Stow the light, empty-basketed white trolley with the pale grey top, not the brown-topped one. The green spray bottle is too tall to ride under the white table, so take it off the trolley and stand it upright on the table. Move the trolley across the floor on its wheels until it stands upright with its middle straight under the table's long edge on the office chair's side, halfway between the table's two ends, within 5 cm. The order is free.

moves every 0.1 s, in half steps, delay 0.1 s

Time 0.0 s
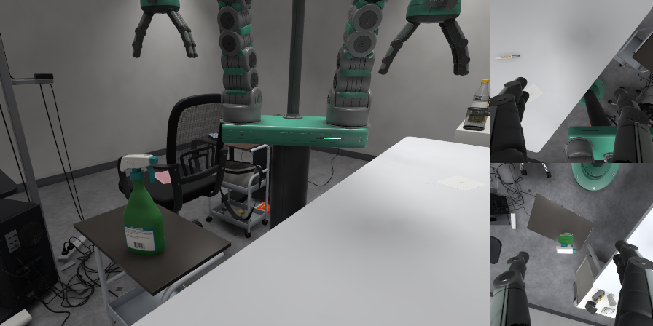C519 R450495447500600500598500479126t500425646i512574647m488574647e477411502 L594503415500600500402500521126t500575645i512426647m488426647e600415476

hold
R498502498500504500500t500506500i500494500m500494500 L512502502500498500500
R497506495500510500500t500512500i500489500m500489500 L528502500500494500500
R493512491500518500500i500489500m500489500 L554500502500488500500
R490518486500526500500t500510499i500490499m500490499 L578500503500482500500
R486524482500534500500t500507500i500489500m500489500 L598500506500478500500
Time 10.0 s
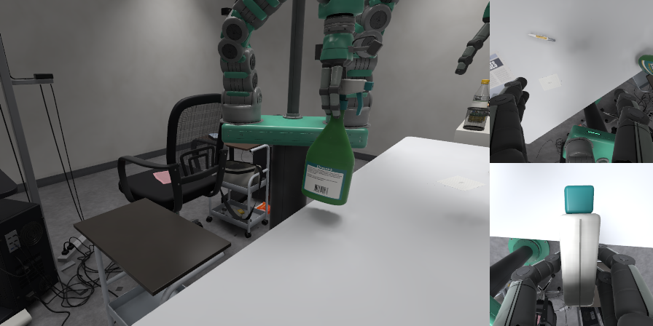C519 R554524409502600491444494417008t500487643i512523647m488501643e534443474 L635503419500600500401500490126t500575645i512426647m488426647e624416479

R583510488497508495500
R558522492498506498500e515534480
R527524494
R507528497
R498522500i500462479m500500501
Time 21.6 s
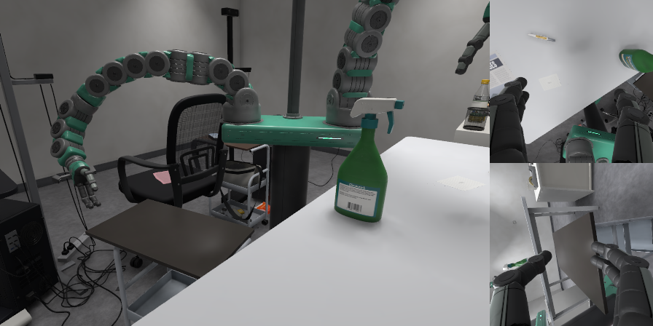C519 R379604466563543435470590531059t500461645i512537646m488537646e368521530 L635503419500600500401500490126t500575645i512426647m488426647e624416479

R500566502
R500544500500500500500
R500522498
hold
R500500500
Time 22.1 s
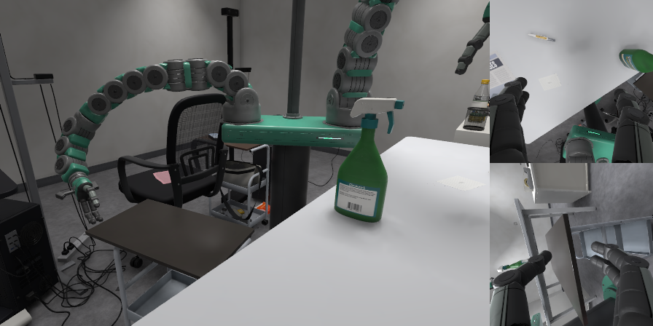C519 R379617467563542434471591531059t500461645i512537646m488537646e367537531 L635503419500600500401500490126t500575645i512426647m488426647e624416479

hold
R502500498t500503500i500497500m500498500
R512504490t500505500i500495500m500495500
R521510479
R529514468t500505500i500495500m500495500
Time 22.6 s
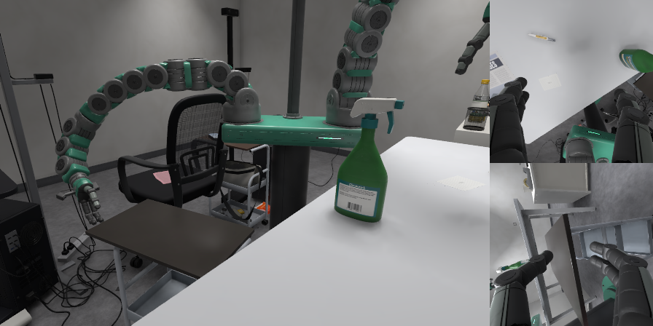C519 R380618466562542434471591531053t500464645i512535646m488535646e367537531 L635503419500600500401500490126t500575645i512426647m488426647e624416479

R534514462t500504500i500496500m500496500
R536514463t500504500
R533512464t500514497i500489498m500489498
R529508470t500503500i500498500m500498500
R522506477t500498501
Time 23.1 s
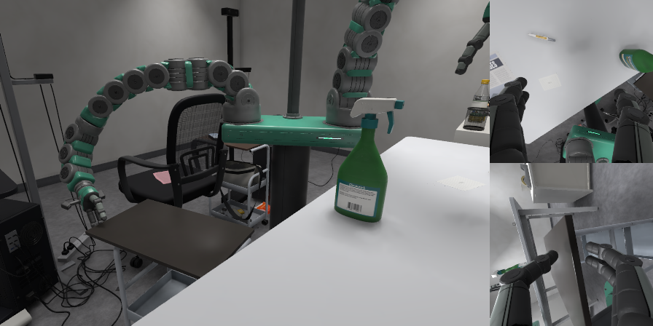C519 R389622456563542434471591531035t500474644i512526646m488527645e371538523 L635503419500600500401500490126t500575645i512426647m488426647e624416479

R512504488i500504501
Rm500502501
hold
Rt500503500i500497500m500498500
Rt500505500i500495500m500495500
Rt500505500
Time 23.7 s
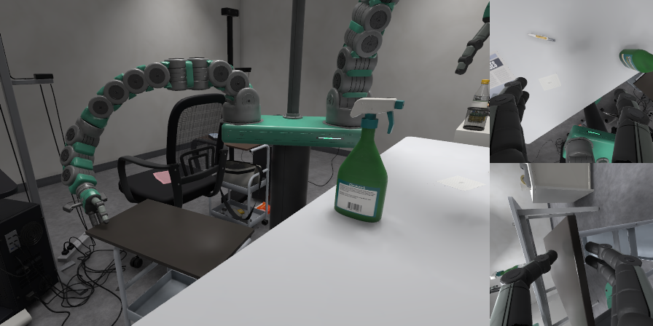C519 R391622454562542434471591531038t500472646i512527647m488528646e372538520 L635503419500600500401500490126t500575645i512426647m488426647e624416479

Rt500505500i500495500m500495500
Rt500505500i500495500m500495500
Rt500505500i500495500m500495500
Rt500505500i500495500m500495500
Rt500505500i500495500m500495500
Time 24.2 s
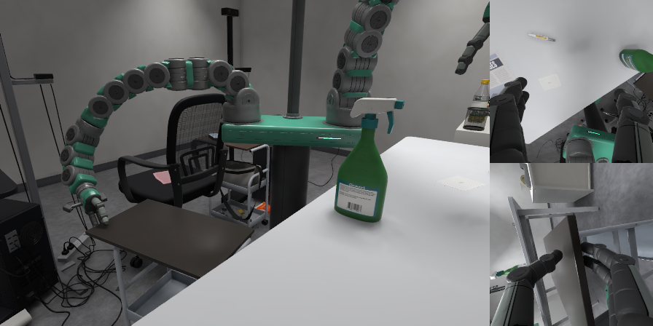C519 R391622454562542434471591531025t500479646i512521647m488521646e372538520 L635503419500600500401500490126t500575645i512426647m488426647e624416479

Rt500505500i500495500m500495500
Rt500505500i500495500m500495500
Rt500505500i500495500m500495500
Rt500503500i500495500m500495500
Rt500500499i500495500m500495500
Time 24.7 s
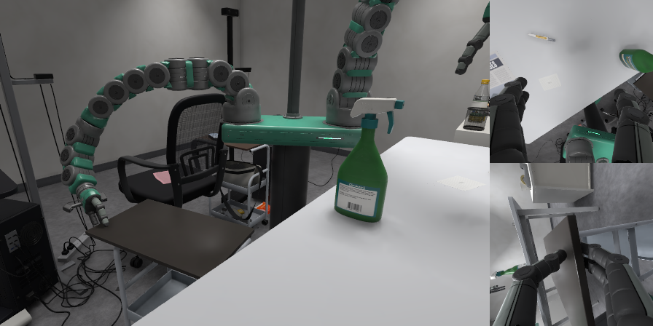C519 R391622454562542434471591531012t500485646i512514647m488514647e372538520 L635503419500600500401500490126t500575645i512426647m488426647e624416479

R500500500t500507497i500496498m500496498
Rt500520491i500487494m500487494
Rt500530483i500479489m500479489
Rt500532481i500475487m500476488
Rm500476487
hold
Rt500529482
hold
R500500502
R509500509500498502500
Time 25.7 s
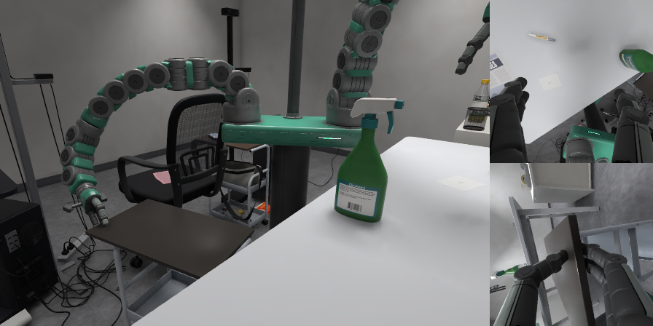C519 R391622454563542434472591530007t500488644i512512646m488512646e372538520 L635503419500600500401500490126t500575645i512426647m488426647e624416479

R520500519500496502500
R534500529502494500500
R544500535502492500500
R559502541500490500500
R570502544500490500500t500528484i500474486m500475487
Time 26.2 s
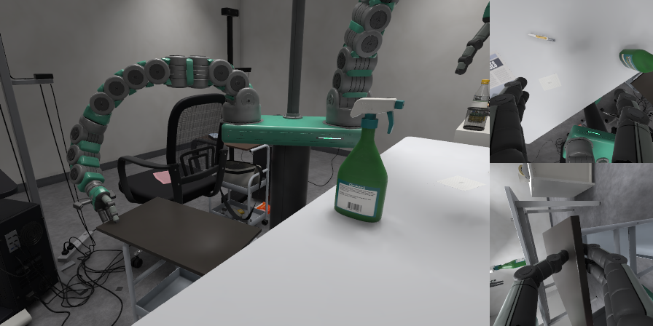C519 R399622460565542437470591529006t500489644i512513646m488513646e373535522 L635503419500600500401500490126t500575645i512426647m488426647e624416479

R575500541500488500500
R576500533502488500500
R568502522502488500500
R558502516500490500500
R543502510500492500500
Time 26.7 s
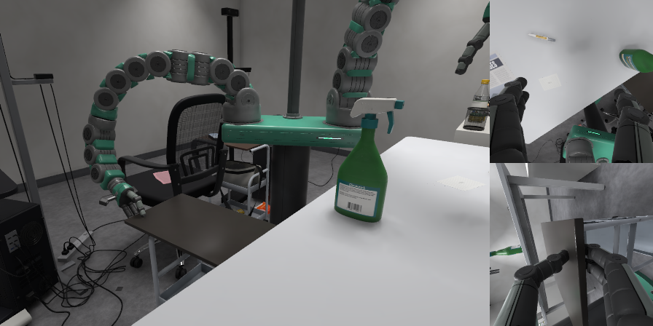C519 R418622469570542442468591526006t500490644i512513646m488513647e377531523 L635503419500600500401500490126t500575645i512426647m488426647e624416479

R531502507t500526485i500473486m500474486
R520502503
hold
hold
R516502490502496502500
